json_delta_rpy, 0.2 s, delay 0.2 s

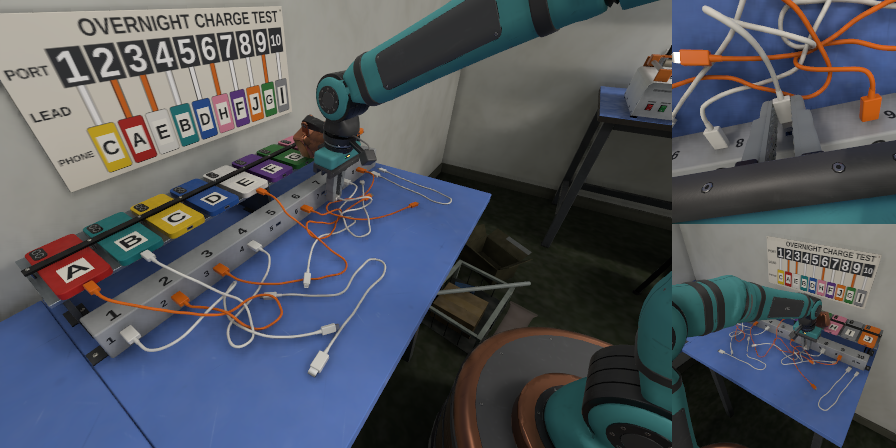R 563 -383 41, 11 -6 -99, 54 84 1, 15. Camera 526 227 403, 4 -80 -59, -100 -4 -2

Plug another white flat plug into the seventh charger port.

{"arm": {"position": {"x": 3.6, "y": -1.1, "z": 1.4}, "rotation": {"roll": 0.2, "pitch": -0.4, "yaw": -0.5}, "grip": 0.00}}
